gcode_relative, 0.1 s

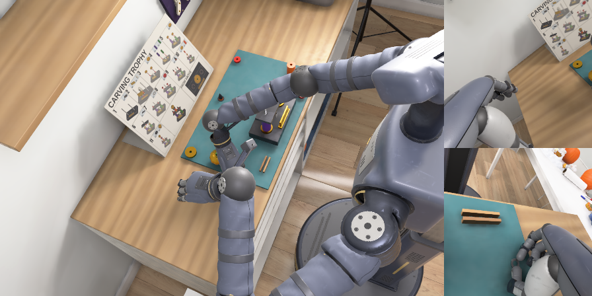R 502 22 805, 0 0 -100, -77 64 0, 3, tips 18 33 107, 18 58 108, 7 44 72, -10 40 64, -21 39 57. L 447 240 1162, 0 0 -100, -100 0 0, 96, tips 15 12 123, 21 -106 124, 4 -106 125, -13 -107 122, -28 -104 102. Base. Camera 151 502 2114, 30 -36 -88, -90 -41 -13

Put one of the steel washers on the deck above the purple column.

T1 G91 G1 X0.0 Y0.0 Z0.0 A0.0 B0.0 C0.0 S0.0
T1 M100 (middle) 0.0 0.1 -2.2
T1 M100 (ring) 0.1 0.0 -2.2
T1 M100 (little) 0.5 0.1 -1.1
